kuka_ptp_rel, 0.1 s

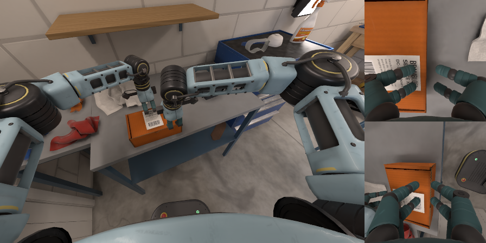R joints 102 22 -97 109 -97 78 72, 445 4 124, 29 8 -95, -92 -26 -30, 21, tips 19 -19 131, 19 19 131, -19 18 131, -19 -18 131. L joints 95 21 -102 68 -81 83 61, 562 108 70, -2 -1 -100, 96 26 -2, 31, tips 19 24 109, 19 -24 109, -19 -24 109, -19 23 109. Torso joints 642. Base. Head -6 52. Camera 125 -8 515, 61 -6 -79, -10 -99 0

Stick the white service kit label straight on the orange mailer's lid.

R: PTP_REL {A1 -0.01, A2 2.04, A3 0.15, A4 -0.79, A5 0.81, A6 0.44, A7 -2.55}
R: GRIP(30.8)
R: SET_thumb({thumb_x 0.0, thumb_y -3.2, thumb_z 0.0})
R: SET_index({index_x 0.0, index_y 2.9, index_z 0.0})
R: SET_middle({middle_x 0.0, middle_y 2.9, middle_z 0.0})
R: SET_ring({ring_x 0.0, ring_y -2.9, ring_z 0.0})
L: PTP_REL {A1 1.06, A2 0.25, A3 0.49, A4 0.45, A5 0.48, A6 1.11, A7 0.17}
L: GRIP(40.4)
